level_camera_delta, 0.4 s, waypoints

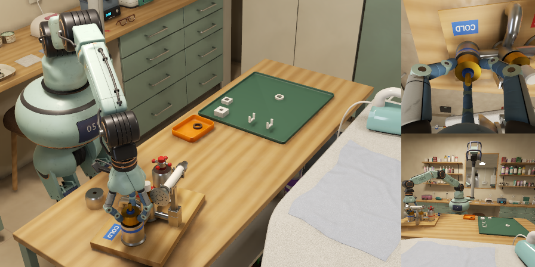R -196 885 1017, 0 100 0, 85 0 53, 42, tips 0 -30 146, 25 16 146, -25 13 146. Base. Camera 996, -1 54 84, 100 2 0

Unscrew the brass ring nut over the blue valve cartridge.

R499500500500526500510t500495500i504502500m496502500 B500500500
